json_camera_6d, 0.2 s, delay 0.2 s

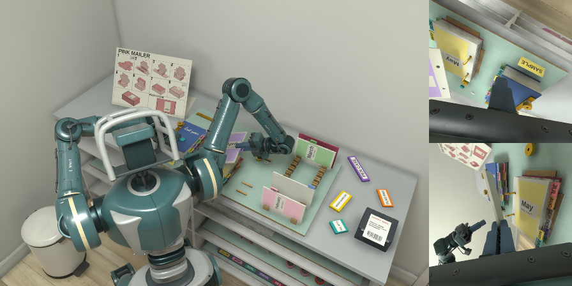R 103 16 1532, -82 5 57, 44 68 58, 3. L -165 20 1552, 31 47 83, -90 -12 41, 0. Base. Camera 1233, 1 -72 -69
{"right": {"position": [0.103, 0.016, 1.532], "rotation": [0.363, -0.729, 0.581, 0.442, 0.683, 0.582], "gripper": 0.003}, "left": {"position": [-0.165, 0.020, 1.552], "rotation": [-0.296, 0.875, -0.384, -0.902, -0.124, 0.413], "gripper": 0.000}, "base": [0.000, 0.000, 0.000]}

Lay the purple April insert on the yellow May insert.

{"right": {"position": [0.064, 0.043, 1.552], "rotation": [0.526, -0.594, 0.609, 0.263, 0.794, 0.548], "gripper": 0.000}, "left": {"position": [-0.165, 0.020, 1.552], "rotation": [-0.296, 0.875, -0.384, -0.902, -0.124, 0.414], "gripper": 0.000}, "base": [0.000, 0.000, 0.000]}
